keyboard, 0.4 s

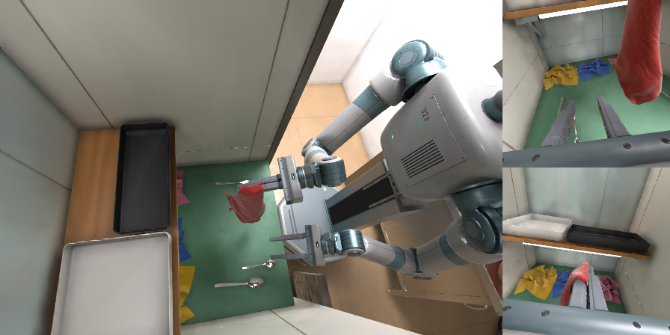R 52 682 230, -94 31 -13, -14 1 99, 2. L 185 894 88, -90 44 -3, -4 0 100, 47. Base. Camera 1850, 11 91 40, 99 -12 0

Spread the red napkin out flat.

R> s1 x2
